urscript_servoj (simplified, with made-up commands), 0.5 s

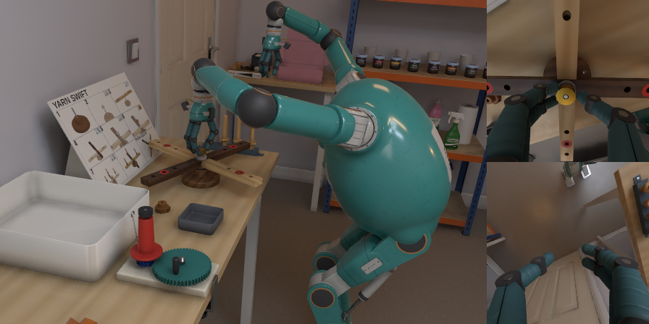R joints 151 96 -89 107 120 -109 -19, 420 -320 237, 1 1 -100, 41 91 1, 42, tips 0 -30 145, 12 29 147, -12 29 147. L joints 125 80 -79 104 -74 95 -65, 504 253 105, 0 2 -100, -45 -89 -2, 26, tips 0 22 144, 12 -21 147, -12 -21 146. Torso joints 358. Base. Camera 78 1530 617, 21 -90 -38, -97 -25 6
right: servoj([2.6414, 1.6732, -1.5512, 1.8677, 2.0930, -1.9035, -0.3331])
right: rq_move(171)
right: set_thumb([0.000, -0.030, 0.145])
right: set_index([0.012, 0.029, 0.147])
right: set_middle([-0.012, 0.029, 0.147])
left: servoj([2.1748, 1.4040, -1.3801, 1.8198, -1.2856, 1.6496, -1.1318])
left: rq_move(202)
left: set_thumb([0.000, 0.022, 0.144])
left: set_index([0.012, -0.021, 0.147])
left: set_middle([-0.012, -0.021, 0.146])
set_torso([0.358])
set_base([0.000, 0.000, 0.0000])

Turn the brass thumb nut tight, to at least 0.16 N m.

right: servoj([2.6398, 1.6733, -1.5520, 1.8679, 2.0923, -1.9016, -0.3342])
right: rq_move(170)
right: set_thumb([0.000, -0.029, 0.145])
left: servoj([2.2057, 1.3998, -1.4288, 1.8046, -1.2682, 1.6331, 0.0242])
left: rq_move(209)
left: set_index([0.012, -0.021, 0.146])
left: set_middle([-0.012, -0.015, 0.144])
set_base([0.000, 0.000, -0.0001])
